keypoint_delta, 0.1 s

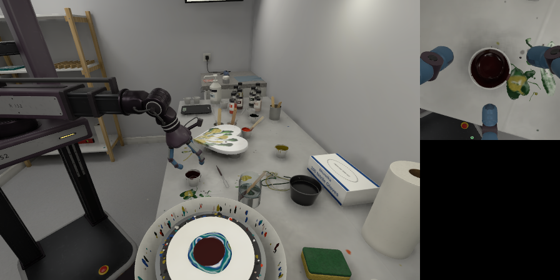R -82 425 651, 34 93 13, -12 18 -98, 78, tips 0 -47 146, 41 24 146, -41 23 147. Camera 541, -2 47 88, 100 3 0

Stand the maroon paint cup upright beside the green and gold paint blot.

R502475501497501503495501494t500500500i500500500m500500500
